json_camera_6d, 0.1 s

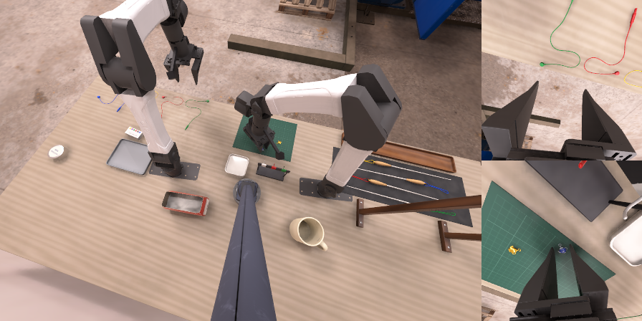R 94 -48 664, 0 37 93, -81 54 -22, 26. L -218 -323 650, 3 29 96, -98 -18 9, 75. Camera 619, 0 -36 -93
{"right": {"position": [0.094, -0.048, 0.664], "rotation": [0.580, 0.759, -0.297, -0.815, 0.538, -0.216], "gripper": 0.026}, "left": {"position": [-0.218, -0.323, 0.650], "rotation": [-0.197, 0.939, -0.282, -0.980, -0.180, 0.085], "gripper": 0.075}}

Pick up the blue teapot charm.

{"right": {"position": [0.092, -0.047, 0.669], "rotation": [0.581, 0.760, -0.291, -0.814, 0.539, -0.219], "gripper": 0.027}, "left": {"position": [-0.219, -0.323, 0.650], "rotation": [-0.197, 0.939, -0.281, -0.980, -0.180, 0.085], "gripper": 0.075}}
